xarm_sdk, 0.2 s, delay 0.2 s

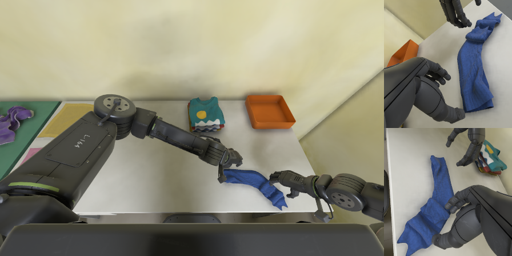R 251 -338 845, -9 -8 -99, 72 68 -12, 50, tips 13 9 104, 18 71 105, 4 71 105, -11 70 102, -23 72 92. L 342 -160 841, 0 0 -100, -32 95 0, 56, tips 12 -5 104, 18 -74 106, 3 -73 105, -11 -74 102, -23 -75 92. Base. Head 0 54. Camera 125 -3 1423, 58 0 -81, 0 -100 0
right.set_servo_cartesian([251.2, -338.1, 844.7, -173.1, 0.0, 133.5])
right.set_gripper_position(527)
right.move_thumb(12.8, 8.7, 104.5)
right.move_index(17.8, 71.2, 105.3)
right.move_middle(3.5, 71.3, 105.0)
right.move_ring(-10.8, 70.2, 102.0)
right.move_little(-23.3, 71.9, 91.6)
left.set_servo_cartesian([342.3, -160.1, 840.8, -180.0, -0.2, -161.4])
left.set_gripper_position(585)
left.move_thumb(12.3, -5.4, 104.2)
left.move_index(17.8, -73.7, 105.7)
left.move_middle(3.4, -73.4, 105.5)
left.move_ring(-10.7, -74.2, 102.0)
left.move_little(-23.0, -75.0, 91.7)
base.move(0.0, 0.0, 0.0)
head.move(-0.1, 54.3)

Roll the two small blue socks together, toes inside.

right.set_servo_cartesian([289.3, -364.8, 870.2, -176.9, 0.0, 137.2])
right.set_gripper_position(516)
right.move_thumb(12.9, 8.8, 104.5)
right.move_index(17.7, 69.8, 105.5)
right.move_middle(3.5, 70.5, 104.9)
right.move_ring(-10.8, 70.4, 102.0)
right.move_little(-23.1, 71.5, 91.4)
left.set_servo_cartesian([341.2, -136.9, 858.2, -180.1, -0.3, -151.6])
left.set_gripper_position(590)
left.move_thumb(12.7, -5.1, 104.9)
left.move_index(17.7, -73.9, 105.7)
left.move_middle(3.4, -73.6, 105.5)
left.move_ring(-10.8, -74.5, 101.9)
left.move_little(-23.2, -76.1, 91.1)
base.move(-0.1, 0.2, 0.0)
